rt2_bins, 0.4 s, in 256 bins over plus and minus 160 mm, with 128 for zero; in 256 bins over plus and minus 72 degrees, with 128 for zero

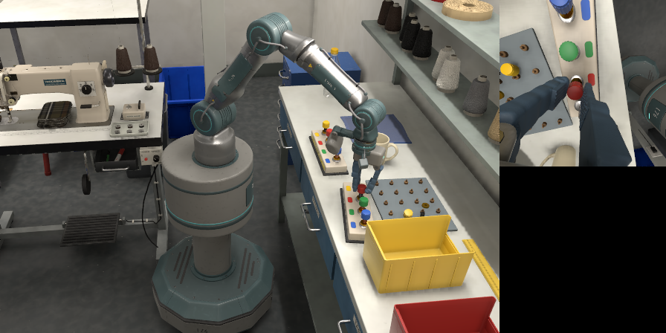R 529 -272 86, -1 0 -100, -93 35 1, 24. Camera 357 -1580 1025, -10 82 -56, 99 12 0

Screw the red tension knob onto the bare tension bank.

0 132 133 128 128 127 64 208
